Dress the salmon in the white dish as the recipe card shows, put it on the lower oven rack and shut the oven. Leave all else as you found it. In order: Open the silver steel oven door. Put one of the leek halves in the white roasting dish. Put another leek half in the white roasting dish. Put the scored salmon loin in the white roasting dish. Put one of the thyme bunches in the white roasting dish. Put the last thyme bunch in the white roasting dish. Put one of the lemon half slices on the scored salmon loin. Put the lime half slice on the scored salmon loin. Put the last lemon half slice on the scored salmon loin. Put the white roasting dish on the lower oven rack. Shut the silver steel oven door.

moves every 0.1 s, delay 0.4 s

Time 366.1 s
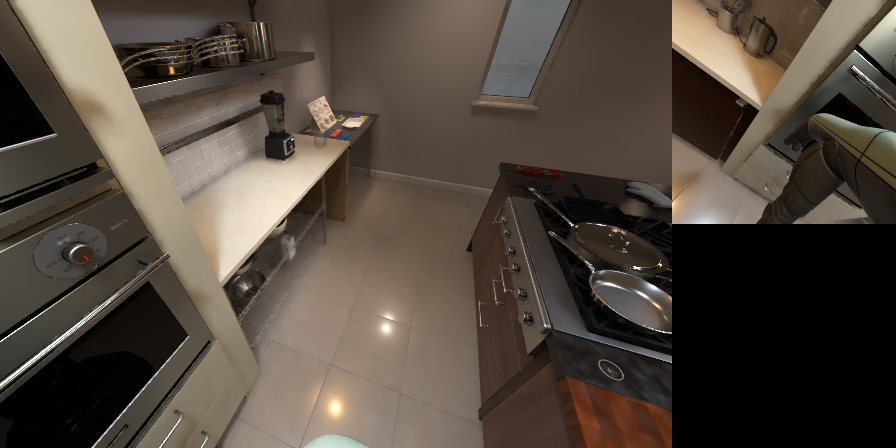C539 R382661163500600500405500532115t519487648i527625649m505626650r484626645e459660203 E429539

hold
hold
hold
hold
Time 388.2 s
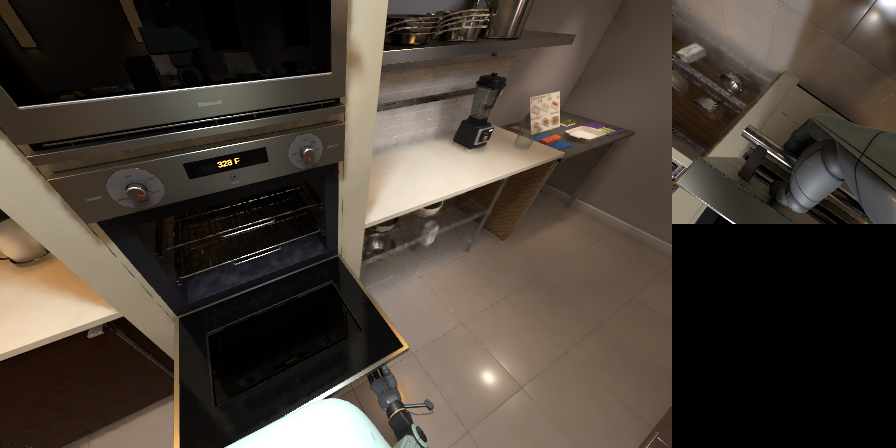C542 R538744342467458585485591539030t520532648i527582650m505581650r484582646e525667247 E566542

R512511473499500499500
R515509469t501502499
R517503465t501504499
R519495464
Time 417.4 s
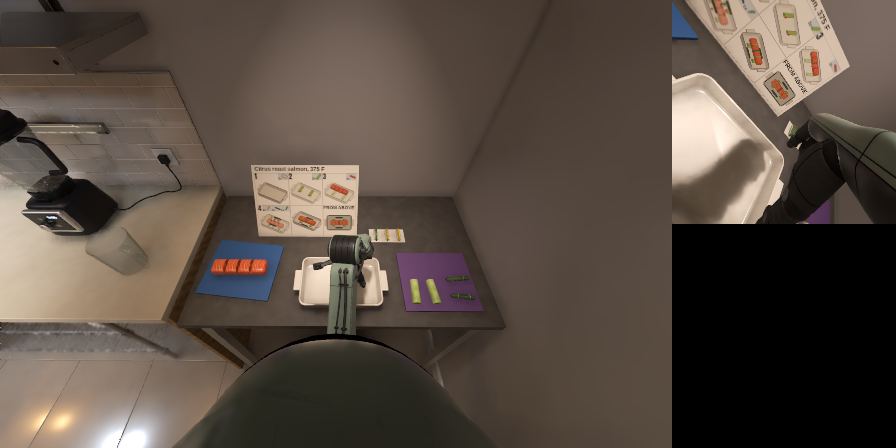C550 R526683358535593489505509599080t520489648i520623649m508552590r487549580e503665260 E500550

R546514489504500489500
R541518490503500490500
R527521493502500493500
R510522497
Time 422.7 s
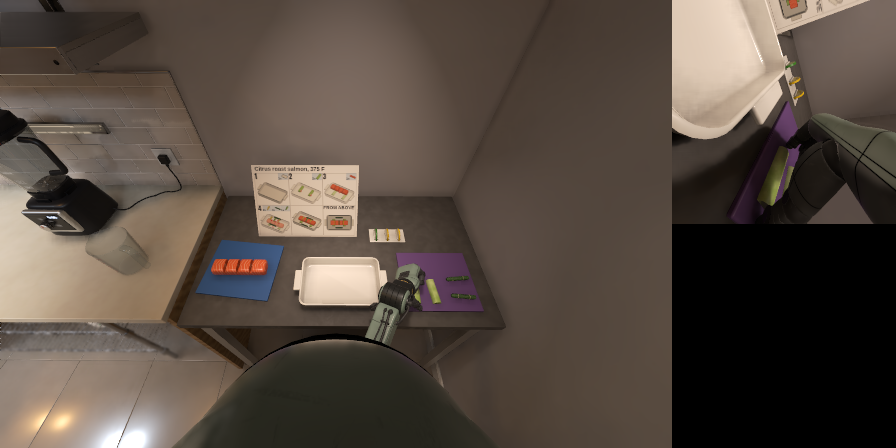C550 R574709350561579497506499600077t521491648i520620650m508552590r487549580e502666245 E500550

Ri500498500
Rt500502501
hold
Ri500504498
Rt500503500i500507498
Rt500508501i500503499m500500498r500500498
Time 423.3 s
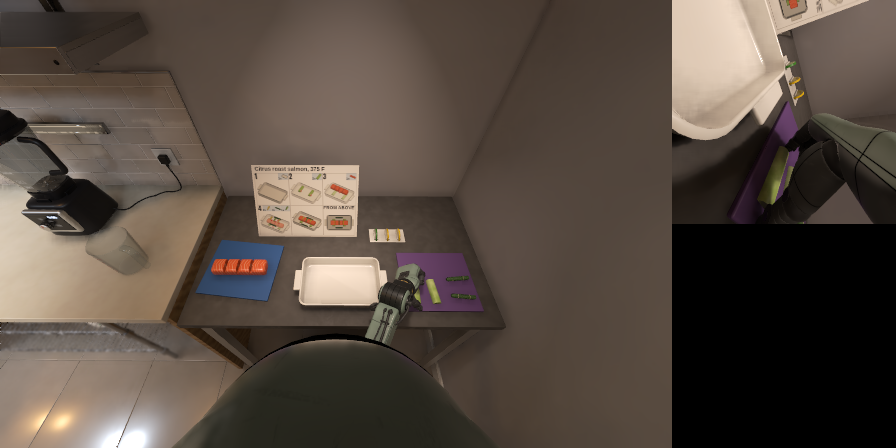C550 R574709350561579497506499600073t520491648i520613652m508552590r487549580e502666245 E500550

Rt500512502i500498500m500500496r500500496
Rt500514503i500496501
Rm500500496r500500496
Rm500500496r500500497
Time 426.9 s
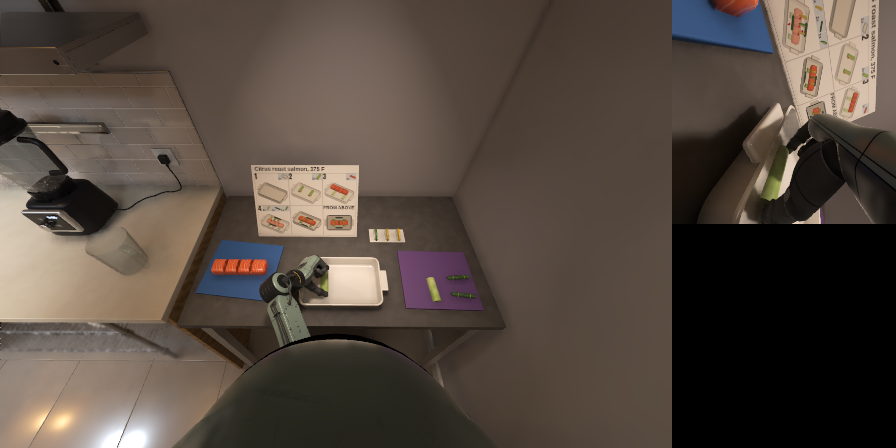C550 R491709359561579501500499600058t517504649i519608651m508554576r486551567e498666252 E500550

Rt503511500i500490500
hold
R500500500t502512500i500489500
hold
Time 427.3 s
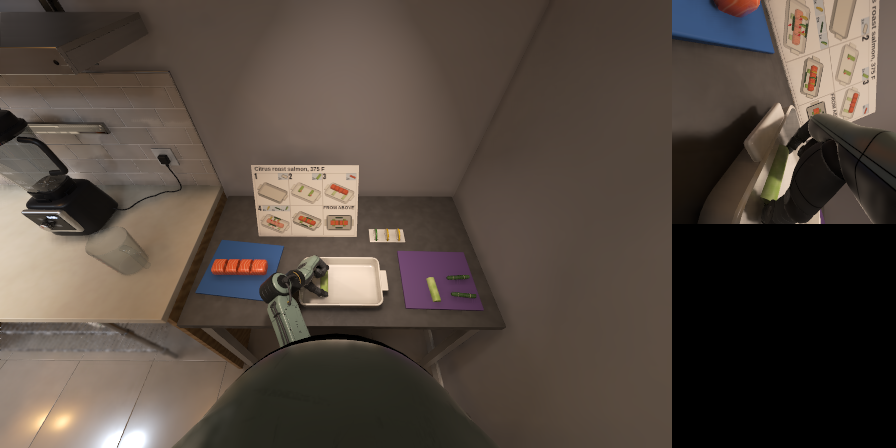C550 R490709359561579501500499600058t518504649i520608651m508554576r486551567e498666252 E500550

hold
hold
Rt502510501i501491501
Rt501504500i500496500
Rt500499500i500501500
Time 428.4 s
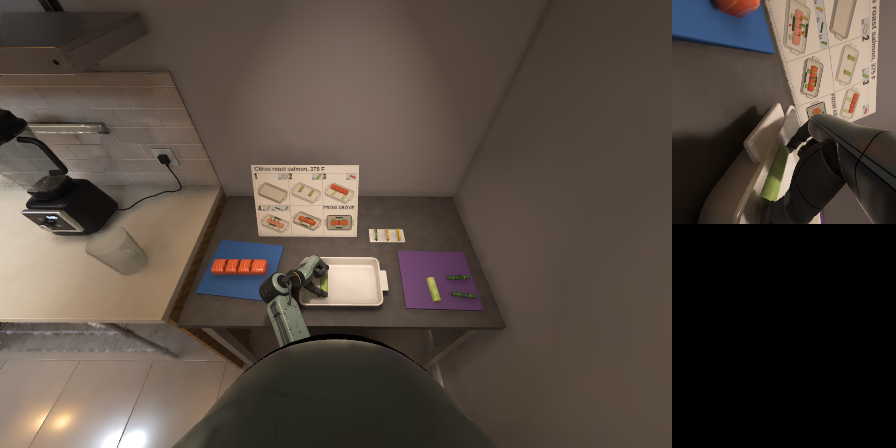C550 R490709359561579501500499600060t518503648i519609650m508554576r486551567e498666252 E500550

Rt501492500r500499507
Rt501497500m500500507r500499507
Rm500500507r500499506
R500499500m500500506r500498505
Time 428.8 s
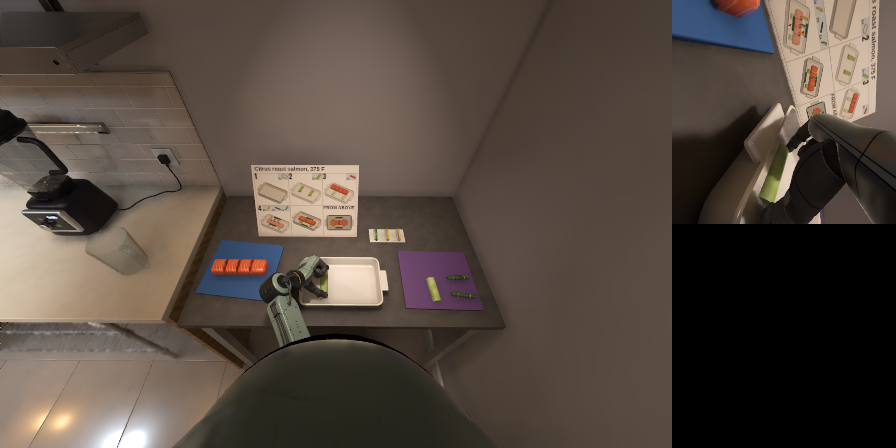C550 R491709359561579501500499600067t518498648i519613650m508553577r486551568e498666252 E500550

R500491500m500500504
R500481500
R500476500r500500501
R501477500
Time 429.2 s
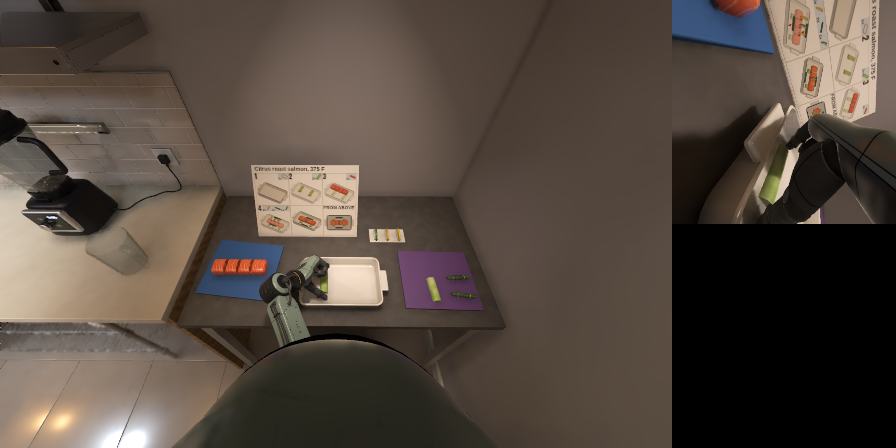C550 R491709359561579501500499600074t519493648i519619650m508553587r486549577e498666251 E500550

R501485500
R500495500500500500500
hold
hold
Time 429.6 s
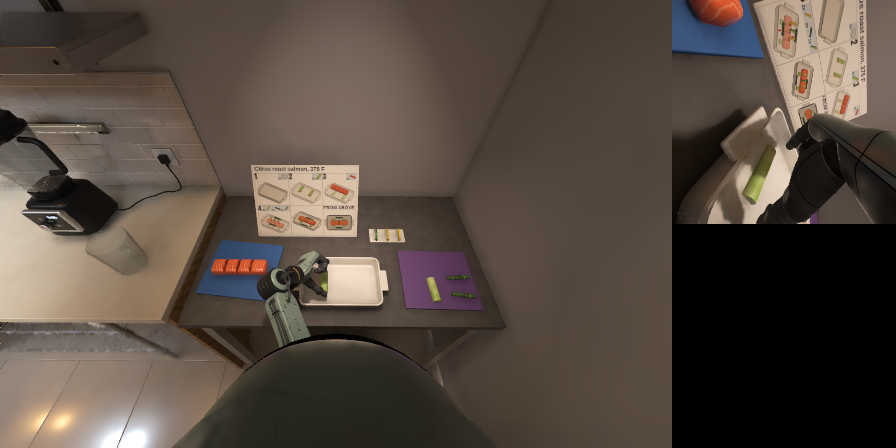C550 R490701359561580502500498600074t519493648i519619650m508553589r486548579e498666252 E500550

R500488500i500501500
R504477500
R521478498
R539486496
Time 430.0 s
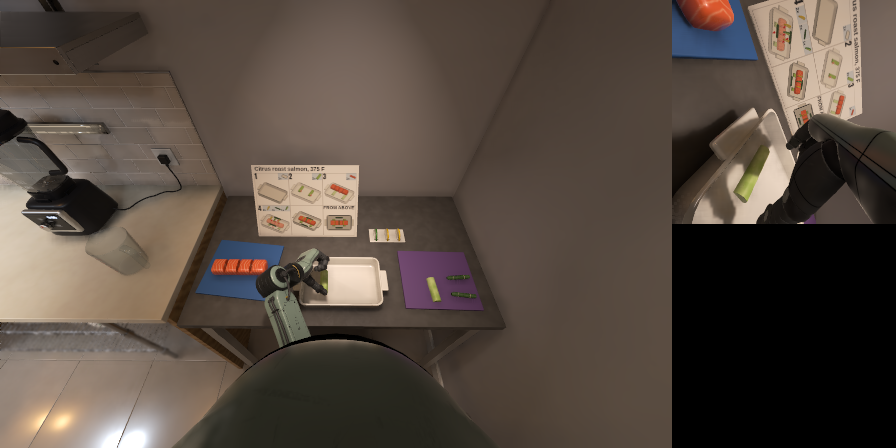C550 R491699359560580502500498600074t519493648i519619650m508553589r486548580e498666252 E500550

R549493495500499500500
R553498495
R554500495
R553500495500499499500
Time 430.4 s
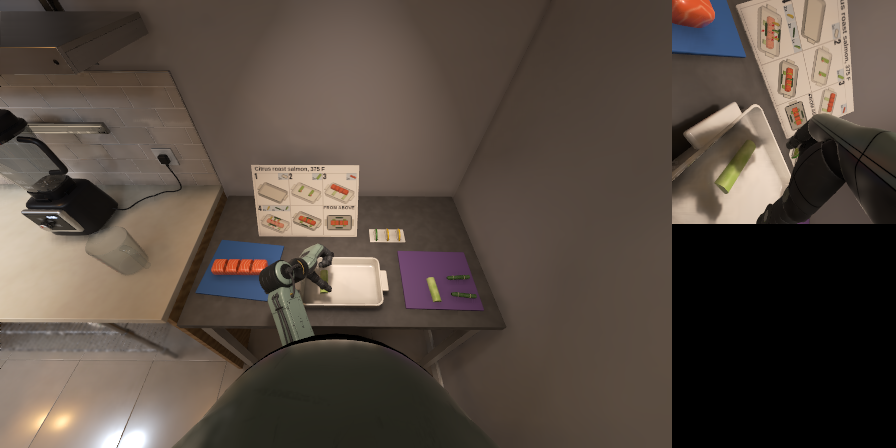C550 R497691358560580502500498600075t519493648i519620650m508553589r486548580e498666252 E500550

R552500495
R553500495
R553499495
R553500495501499499500
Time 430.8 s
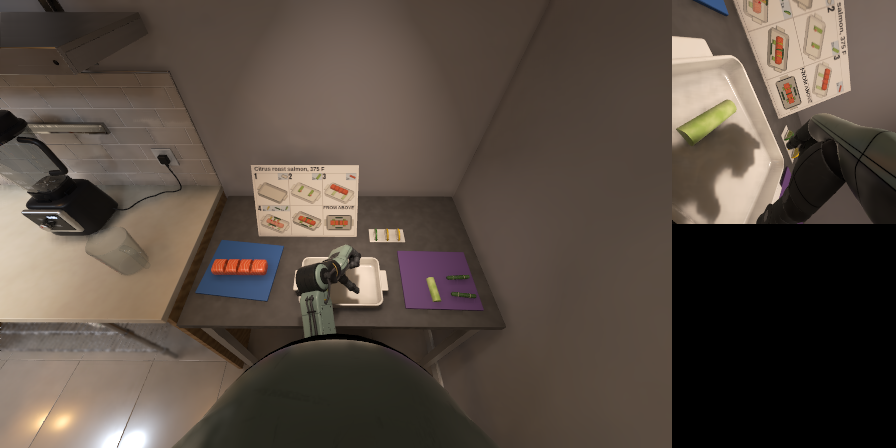C550 R520690357560580502498499600075t519493648i519620650m508553589r486548580e502666245 E500550

R553500495
R553500495500499499500
R554500495
R553501495
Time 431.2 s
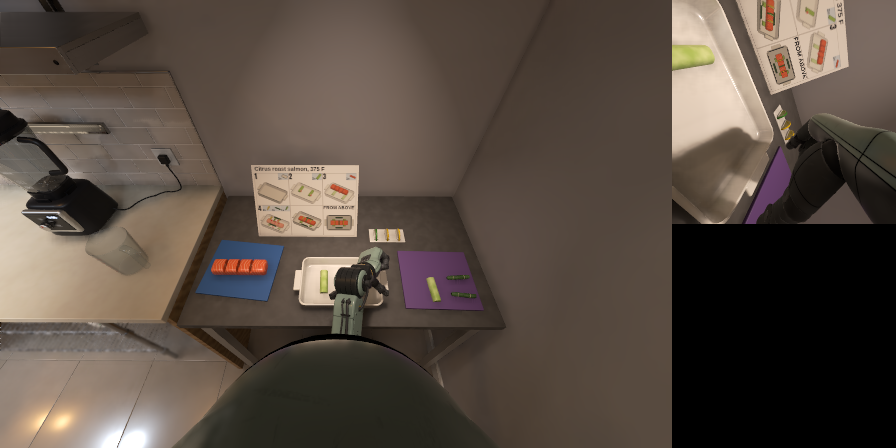C550 R544690354560580503497499600075t519493648i519620650m508553589r486548580e501666242 E500550

R548505496
R542510496500499500500
R525517498
R507520499500500499500
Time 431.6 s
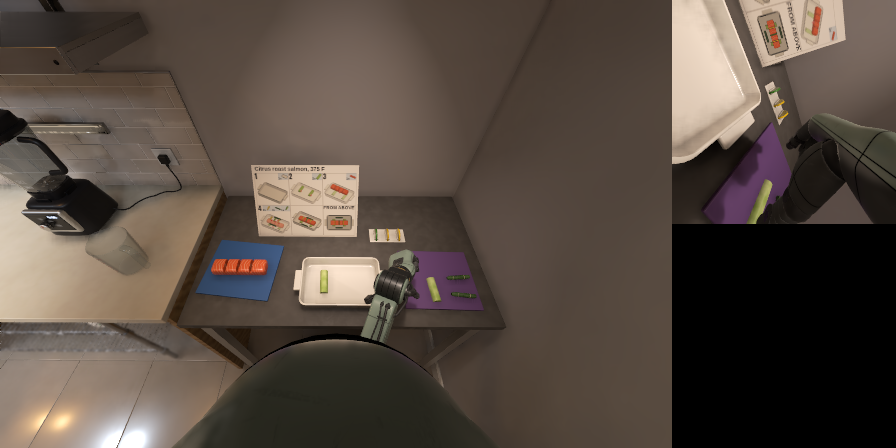C550 R568690352560580504496499600075t519493648i519620650m508553589r486548580e502666245 E500550

R499513500
hold
hold
hold
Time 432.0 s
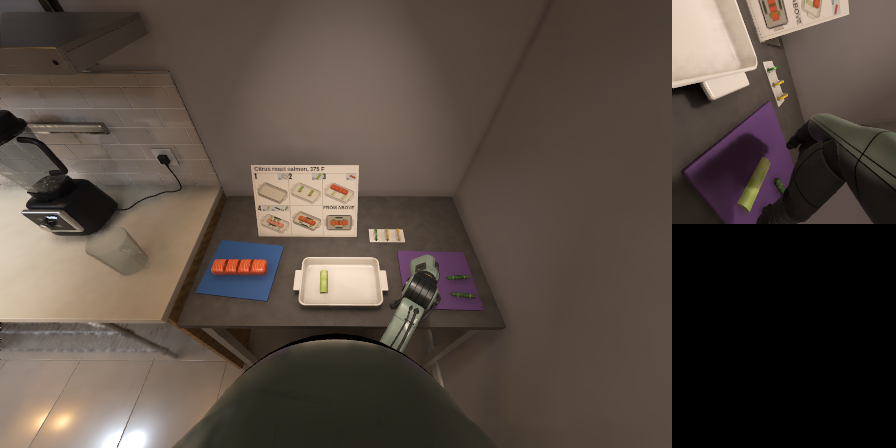C550 R582696351560580504495499600075t519493648i519620650m508553589r486548580e506666250 E500550

hold
R505507501t500502500i500498500
R510514502t500504501
R514519502t500509501i500495501m500500498r500500497
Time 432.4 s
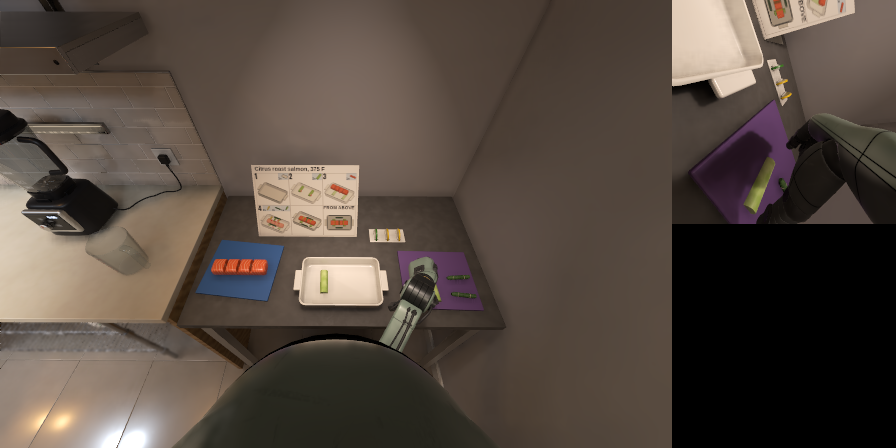C550 R582698351560580504495499600075t519493648i519620650m508553589r486548580e505666249 E500550

R516520502t501500500i500500499m500500501r501500500
R514517502t500498500m500500501r500500501
R509512501i500502499
R504506500i500501500
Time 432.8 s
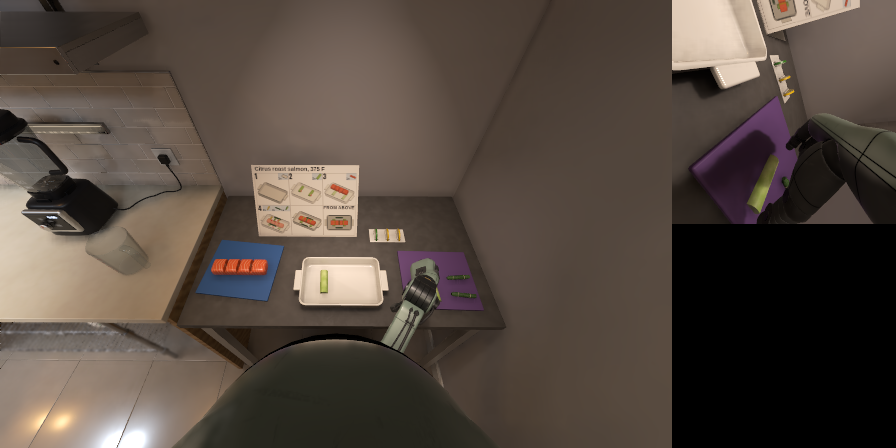C550 R585702351560580504495499600071t519495649i519618650m508553589r486548580e506666250 E500550

hold
Rt501500500
hold
Ri500497500
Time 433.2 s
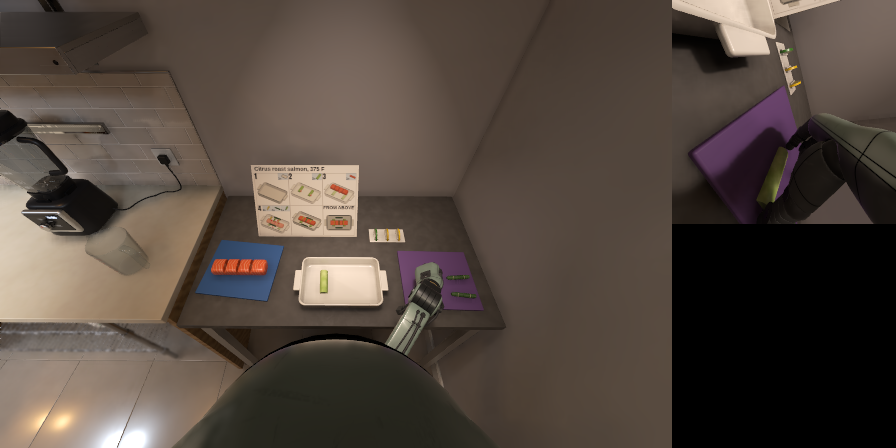C550 R590709352560580504495499600072t519494649i519618649m508553590r486548580e508666252 E500550

Rt501504500i500494500
hold
Ri500495500
Rt501504500i500495500
Rt501505500i500494500
Ri500495500
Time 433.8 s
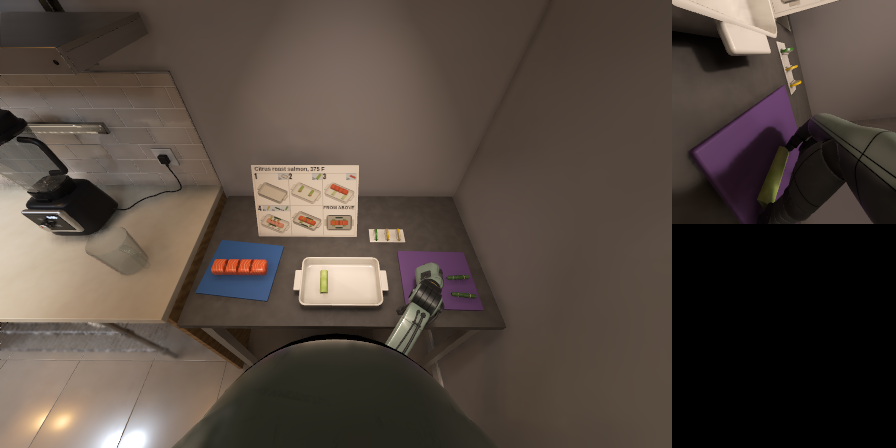C550 R590709352560580504495499600068t519495649i519613650m508553590r486548580e508666252 E500550

Rt501505500i500494500
Rt501503500i500497500
Rt501507501i500493500m500500498r500500498
Rt502512501i501490500m500499496r500500496
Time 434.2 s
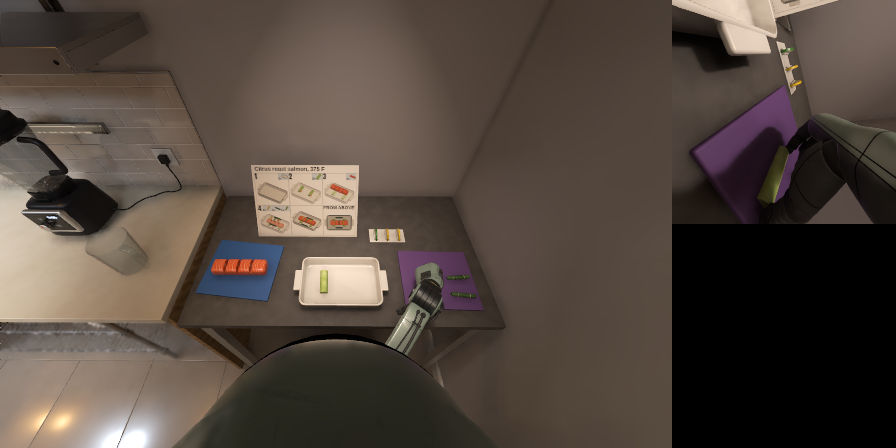C550 R590708352560580504495499600062t518499648i519607650m508553590r486548580e508666252 E500550

Rt502514501i501489500
Rt502515501i501487500m500500496r500500496
Rt502515501m500500496r500500497
Ri501487500m500500496r500500497
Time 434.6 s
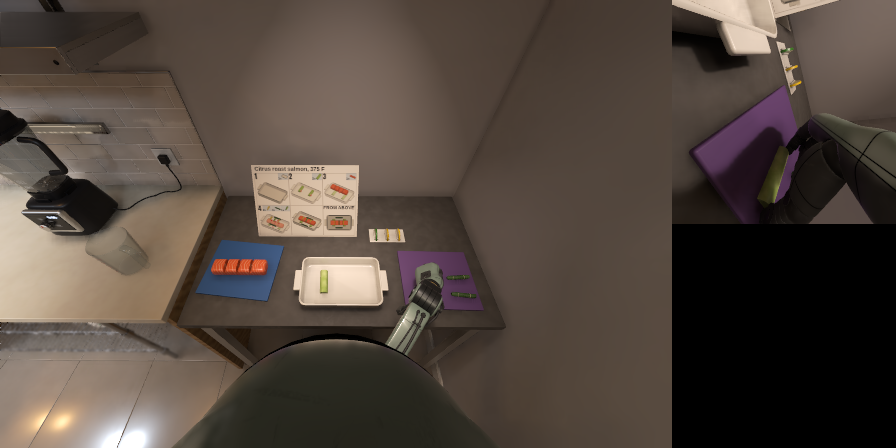C550 R590709352560580504495499600060t518500648i519605650m508553589r486548579e508666252 E500550

Rm500500496r500501497
hold
R500499500m500500496r500501497
R500489500
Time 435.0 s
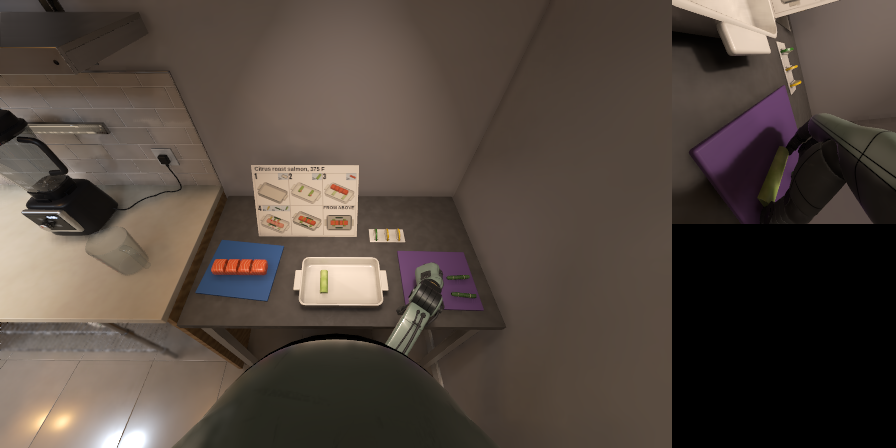C550 R590708352560580504495499600058t518501648i519604650m508552584r486548574e508666252 E500550

R499477500m500500497r500501497
R491467501m500501498r500501497
R481465502
R467477504t500514500m500502499r500502498
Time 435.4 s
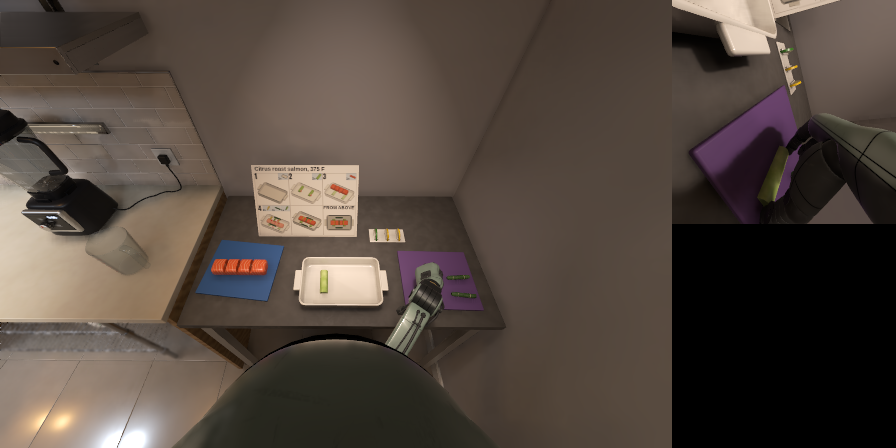C550 R590708352560580504495499600057t519502649i520604650m508552579r486549571e508666252 E500550

R454491505500501500500
R448499505
R448500505500501500500
R449500505
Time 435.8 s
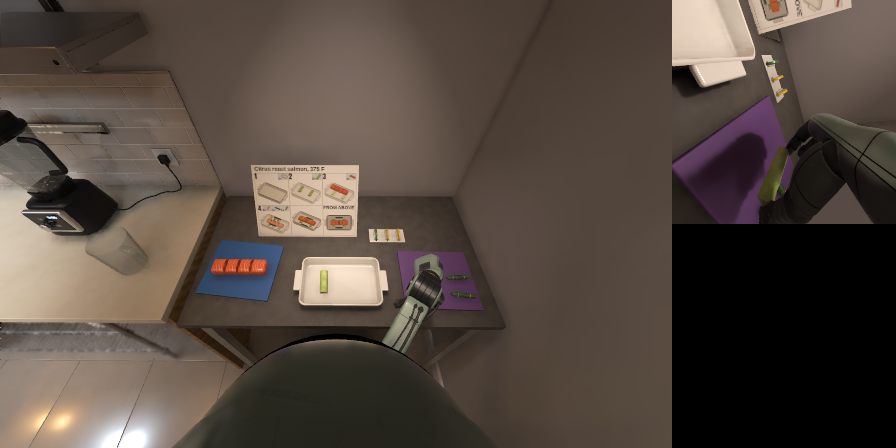C550 R584694353561579504495498600058t519502649i520604650m508553577r486551568e507666252 E500550

R449501505500501501500
R449500506500502501500
R449501506
R449501506
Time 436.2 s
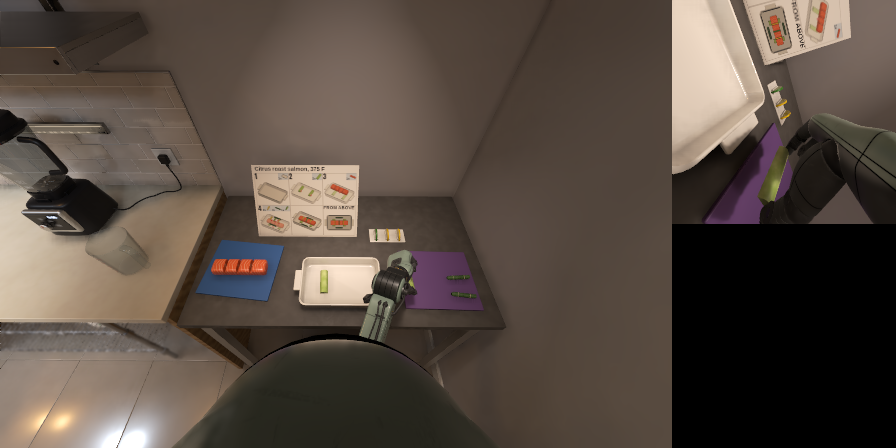C550 R562693355561579503497498600058t519502648i520604650m508554576r486552567e503666246 E500550

R451502505500501501500
R457512504
R467524504
R483529502
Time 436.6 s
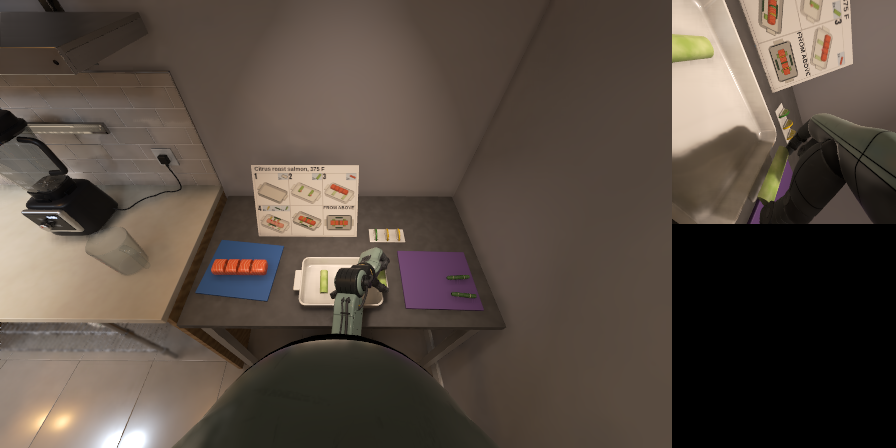C550 R539693357561579502499498600058t519502648i520604650m508554576r486552567e502666242 E500550

R495529501
R500524500
R501516500500500500500
R500508500
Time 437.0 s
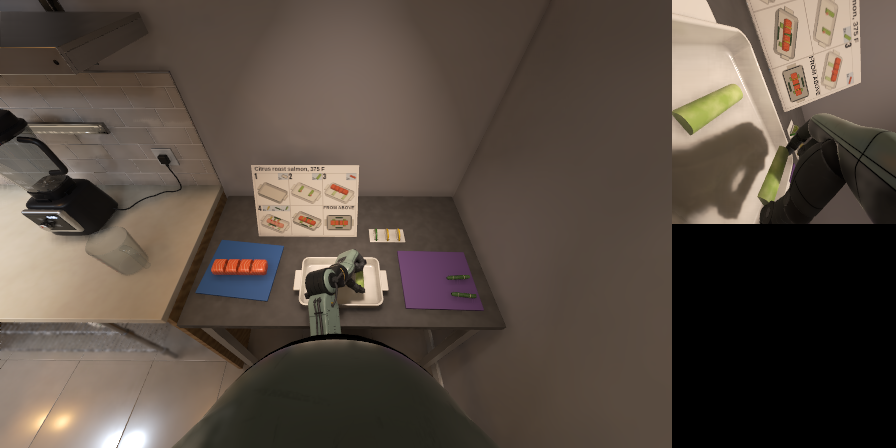C550 R522700359561579502500498600058t519502648i520604650m508554576r486552567e502666243 E500550

hold
R500501500
hold
Rt501510501i501490500
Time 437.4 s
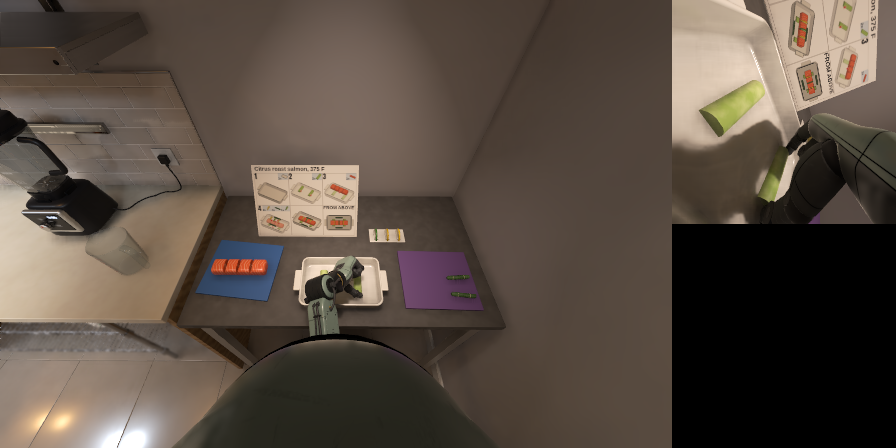C550 R522709359561579501500498600058t518502648i520604650m508554576r486552567e502666243 E500550

Rt500503500i500497500
Rt500499500i500501500
hold
Rt500499500i500501500
hold
Rt500498500i500502500
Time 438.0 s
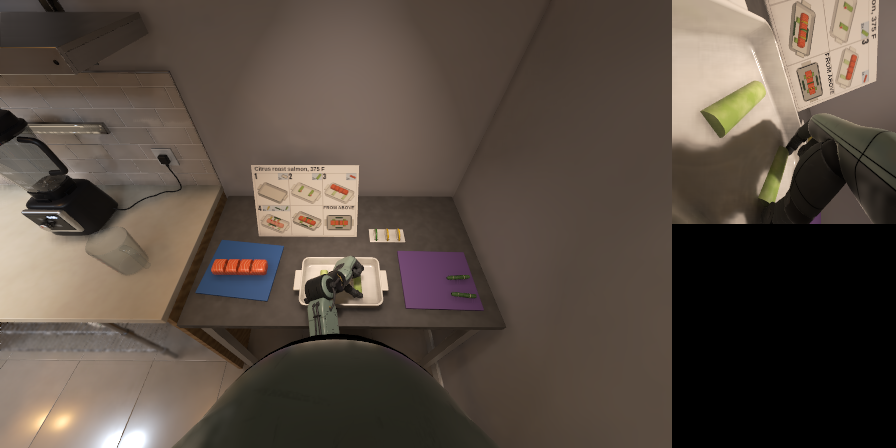C550 R522710359561580501500498600059t517501648i519604650m508554576r486552567e502666243 E500550

Rt502494500i501508500m500499504r500498504
Rt503491500i501514500m500500507r500498506
Rt504491500i501515499m500500507r500499506
Rt503493499i500507500m500500507r500499507
Rt503496499i500500501m500499506r500499506
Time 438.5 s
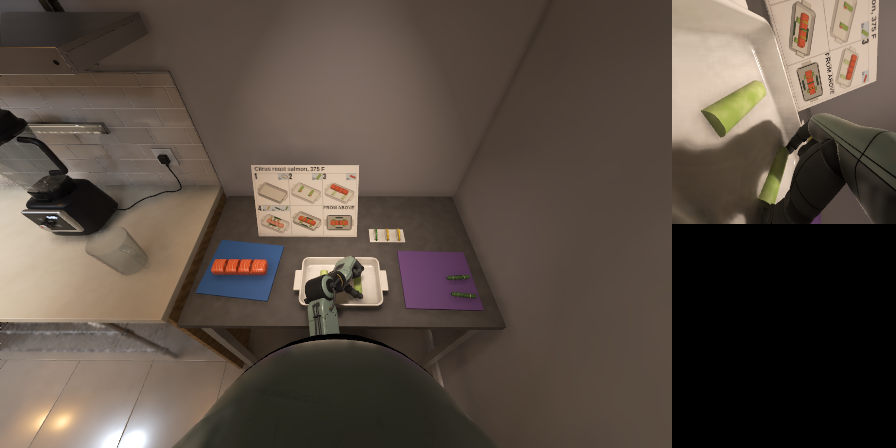C550 R522710359561580501500498600063t517498648i519607650m508554576r486552567e502666243 E500550

R500498500i499497501m500499505r500498505
R500488500t502499499m500499503r500499503
R500478500t500502501
R500475500t498504502i500499500
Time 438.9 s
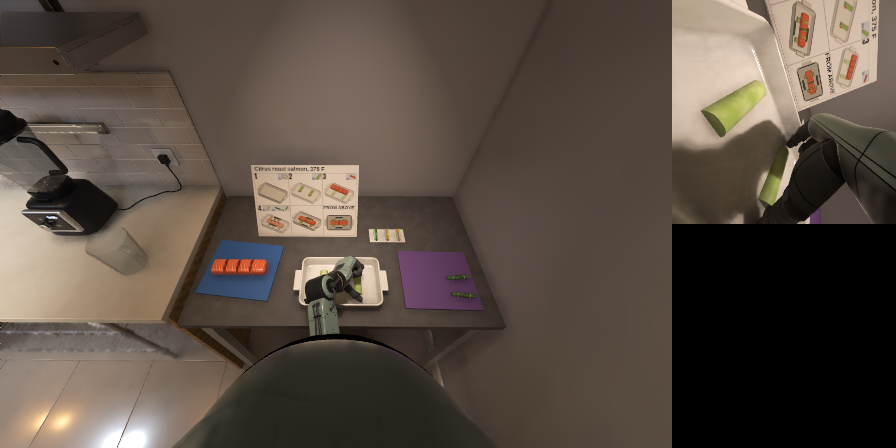C550 R522710359561580501500498600081t519489648i520623649m508554585r486550575e502666243 E500550

R500478500t498505502
R500486500t499505501
hold
Rt500501500
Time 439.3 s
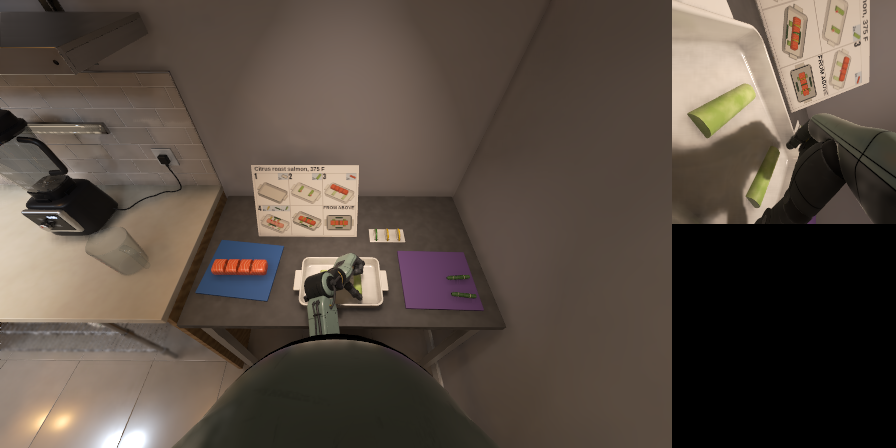C550 R522703359560580502500498600080t521488647i519620650m508552589r486548579e502666243 E500550

hold
hold
Rt500499500i502501500m500500505
Rt500498500i505503500m499503525
Rt500496499i508505499m498528549
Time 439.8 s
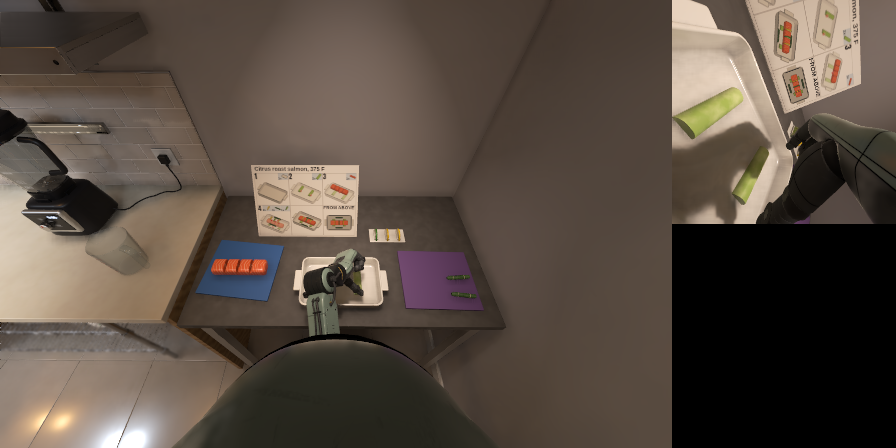C550 R522698359561580501500498600074t520493649i519619650m508552589r486548579e502666244 E500550

Rt500495499i508505499m500564553
Ri507503499m501562534
Rm502543512
Rm501520500
hold
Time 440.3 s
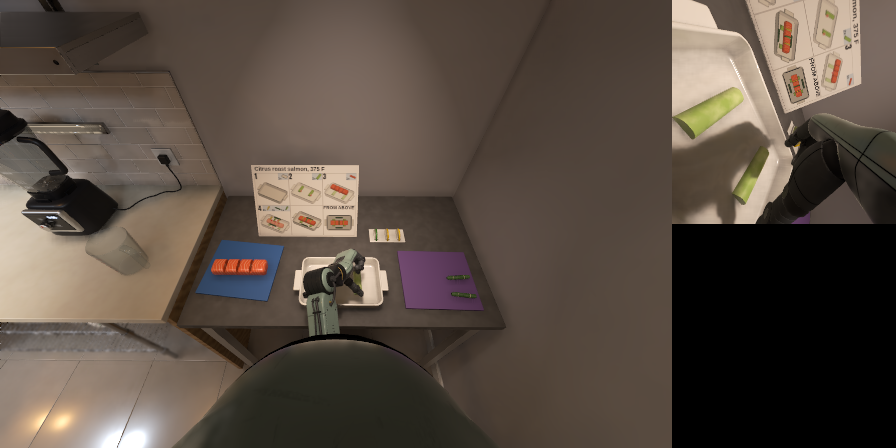C550 R522698359561580501500498600084t519490648i526623650m506565628r486548579e502666244 E500550

hold
hold
hold
hold
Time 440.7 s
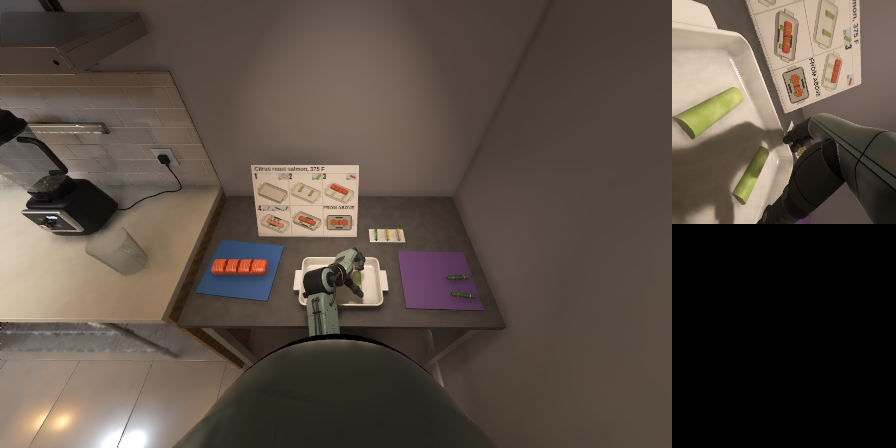C550 R522698359561580501500498600115t519487647i531625649m508622650r486548579e502666244 E500550

R500489500t500505501i500498501m500498500
R497478500500500501500t500509501i500492501m500495500
R483477502500500506500t500511501i500489501m500492500
R467483505500500511500t500511500i500488500m500490500
R457491507499500513500t500510500i500490500m500489500
R453497507499500515500t500505500i500496500m500494500
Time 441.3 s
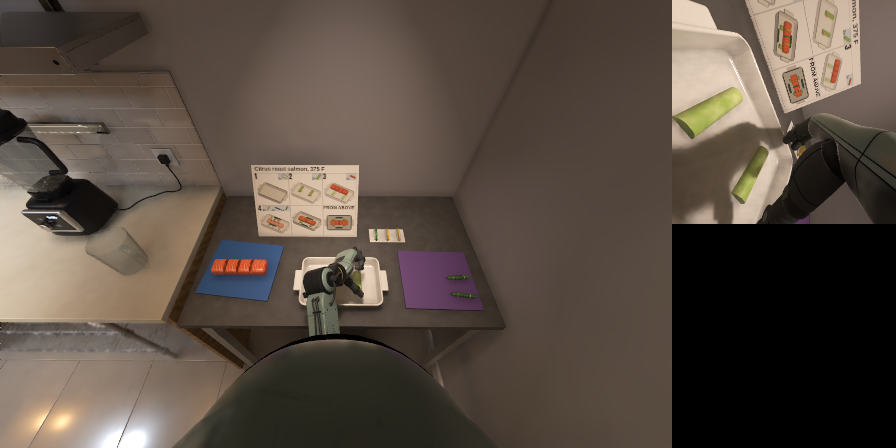C550 R522697359561579501500498600115t519488648i531625649m508625649r486548579e502666244 E500550

R452499507500500516500t500504500i500496500m500495500
R451500506500500516500t500504500i500499500m500499500
R451500506499500516500t500508500i500497500m500498500r500500499
R452500507499500516500t500501500i500499500m500497500r500500501
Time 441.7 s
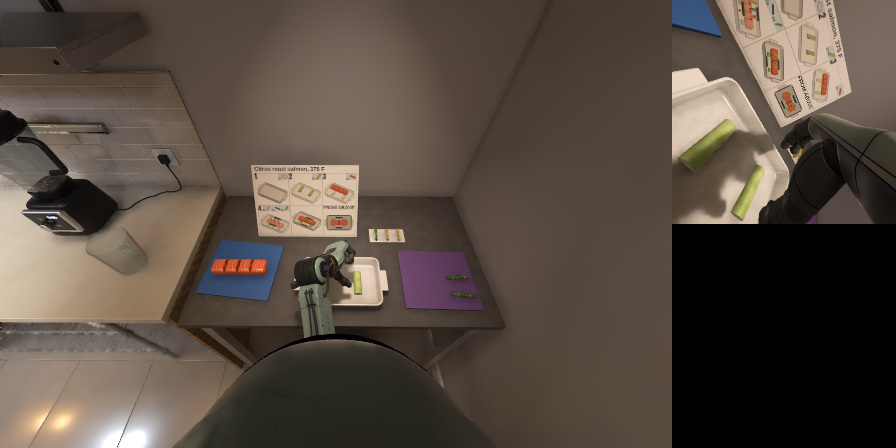C550 R509689360549587502500498600091t520502649i531610650m508614649r486549579e501666250 E500550

R451500508500500516500t500498500
R451501507500500517500r500500501
R452501506500500517500
R452501506500500516500
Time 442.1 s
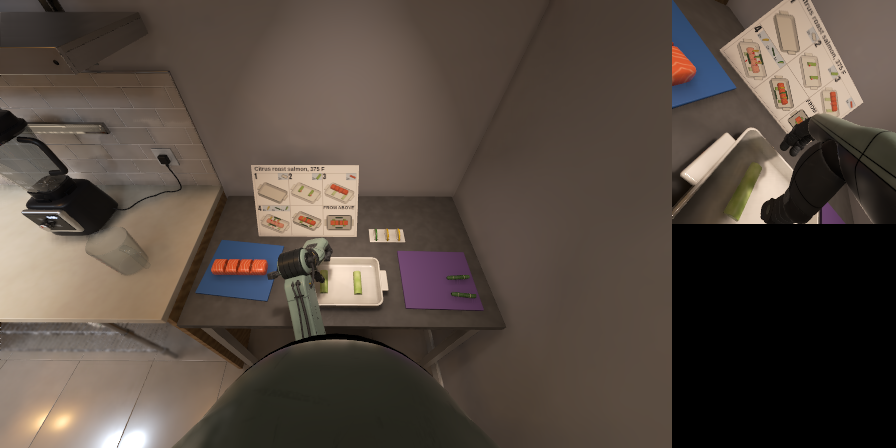C550 R486690363528596501500499600082t520508649i531607650m508610649r486549579e498665256 E500550

R452501507500500516500
R452501507500500516500
R452501507500500517500
R453501507500500517500
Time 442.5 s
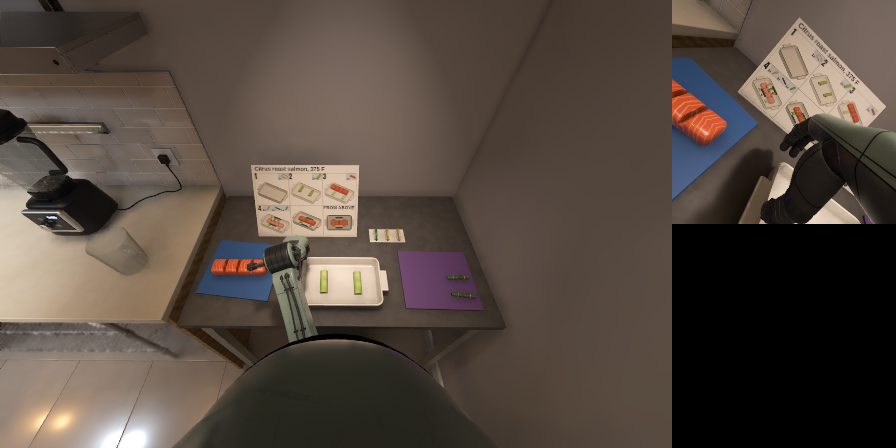C550 R464690366504600501501499600082t520506649i531606650m508607649r486548580e495665261 E500550

R454501506501500516500
R457502506501500514500
R466502504500500512500
R476501503500501509500
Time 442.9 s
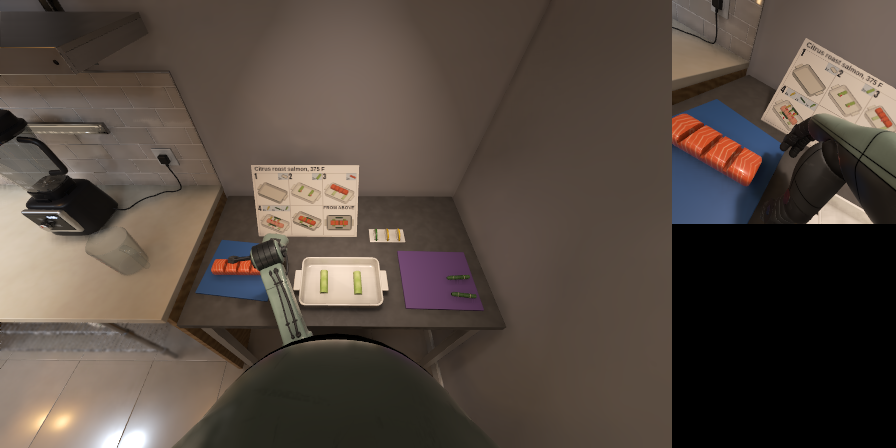C550 R441691369481598500501500600082t520506649i531606650m508607649r486548580e492663265 E500550

R488500502
R497500501501500502500
hold
hold
